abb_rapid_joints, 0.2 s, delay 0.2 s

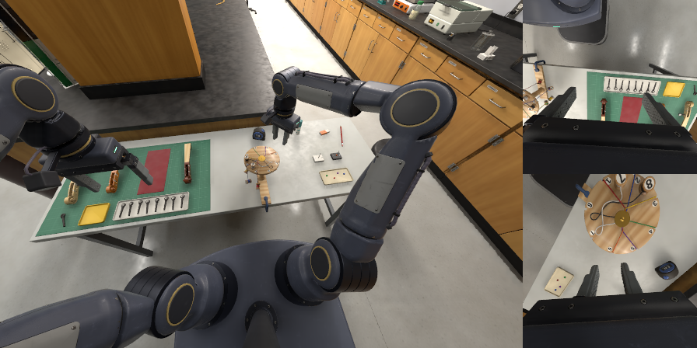R joints 8 35 31 83 -37 77 80, 515 -163 239, 1 0 -100, 75 66 1, 36. L joints -17 -12 -7 102 -21 93 10, 302 280 377, 0 0 -100, 0 100 0, 110. Torso joints 530. Camera 42 -12 731, 55 -9 -83, -16 -99 0
T_ROB_R: MoveAbsJ [8.0,34.9,31.1,82.8,-37.3,76.6,79.8], vmax, fine, tool0;
T_ROB_R: g_MoveTo 35.7;
T_ROB_L: MoveAbsJ [-17.4,-11.9,-7.2,102.4,-21.3,93.0,10.0], vmax, fine, tool0;
T_ROB_L: g_MoveTo 110.0;
Set_torso [529.8];

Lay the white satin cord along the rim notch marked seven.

T_ROB_R: MoveAbsJ [3.3,33.2,36.4,93.5,-38.0,73.8,81.6], vmax, fine, tool0;
